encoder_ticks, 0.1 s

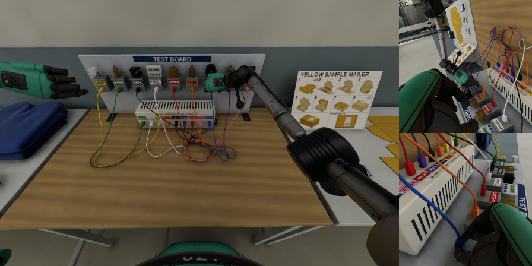R joints 63 11 -37 50 70 -49 -105, 739 -57 205, 79 5 -62, -8 100 -2, 2, tips 16 35 124, 16 59 125, 7 45 62, -10 43 56, -22 42 51. L joints 42 94 -36 99 151 -58 -144, 490 358 350, 83 -27 -49, 34 94 6, 12, tips 16 -28 124, 15 -65 126, 6 -43 74, -10 -40 66, -21 -39 59. Torso joints 311. Base. Head 0 43. Camera 108 0 567, 69 0 -73, 0 -100 0
2767,2176,1630,2619,2847,1494,859,2,16,35,124,16,59,125,7,45,62,-10,43,56,-22,42,51,2528,3121,1640,3178,3771,1386,413,12,16,-28,124,15,-65,126,6,-43,74,-10,-40,66,-21,-39,59,311,0,0,2048,2048,2538

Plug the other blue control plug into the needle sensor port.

2803,2153,1627,2549,2853,1488,818,0,19,68,108,23,26,107,7,45,62,-10,43,57,-22,42,51,2528,3110,1644,3171,3759,1382,421,12,16,-27,124,16,-65,126,6,-43,74,-10,-41,66,-22,-39,60,311,0,0,2048,2048,2538
